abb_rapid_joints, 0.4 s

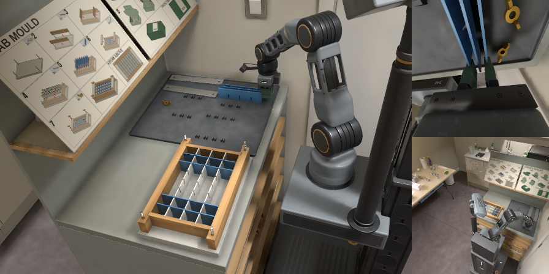R joints 44 18 113 0 49 -47, 351 -284 46, 0 0 -100, 5 -100 0, 18. Torso joints 439. Base. Camera 18 934 968, 34 -66 -67, -92 -37 -10
MoveAbsJ [44.2,17.9,113.5,-0.1,48.7,-46.8], vmax, fine, tool0;
g_MoveTo 18.3;
Set_torso [438.7];
Set_base [0.0,0.0,0.0];

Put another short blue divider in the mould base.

MoveAbsJ [43.8,18.3,112.9,0.0,48.9,-46.5], vmax, fine, tool0;
